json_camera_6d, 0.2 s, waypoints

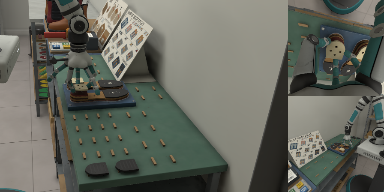R -262 -39 1367, -8 90 42, 41 -36 84, 55, tips 0 -35 146, 112 -36 129, 19 25 146, -25 32 146, -112 -37 129. Base. Camera 641, 8 -90 -42
{"arm": {"position": [-0.262, -0.039, 1.367], "rotation": [-0.908, -0.241, 0.343, 0.412, -0.356, 0.839], "gripper": 0.055, "thumb": [0.000, -0.035, 0.146], "index": [0.112, -0.036, 0.129], "middle": [0.019, 0.025, 0.146], "ring": [-0.025, 0.032, 0.146], "little": [-0.112, -0.037, 0.129]}, "base": [0.000, 0.000, 0.000]}

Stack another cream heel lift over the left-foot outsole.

{"arm": {"position": [-0.261, -0.038, 1.366], "rotation": [-0.903, -0.242, 0.354, 0.422, -0.352, 0.835], "gripper": 0.040, "thumb": [0.000, -0.023, 0.142], "index": [0.113, -0.036, 0.129], "middle": [0.009, 0.011, 0.139], "ring": [-0.020, 0.029, 0.145], "little": [-0.113, -0.037, 0.129]}, "base": [0.000, -0.001, 0.000]}
